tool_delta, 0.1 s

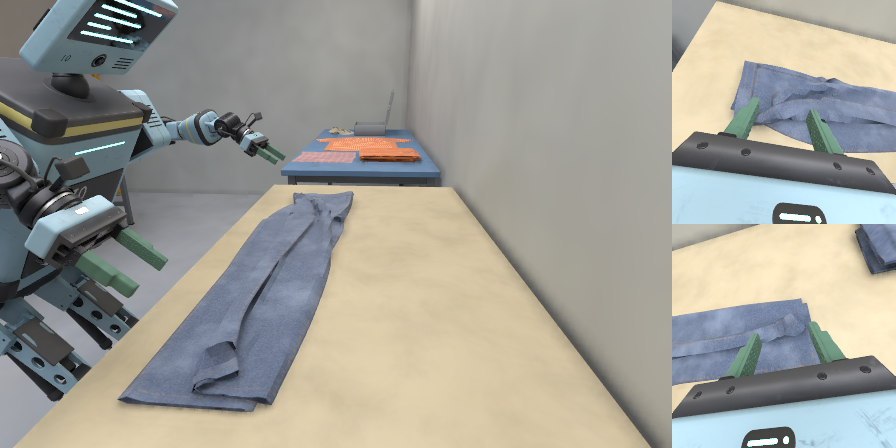R -264 238 467, 77 64 -6, -7 0 -100, 66. L -203 238 1325, 83 53 -19, -22 -1 -98, 66. Base. Camera 405, 0 34 94, 100 1 0

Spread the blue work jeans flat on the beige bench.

R500500500 L500500500500500500500 B506500500
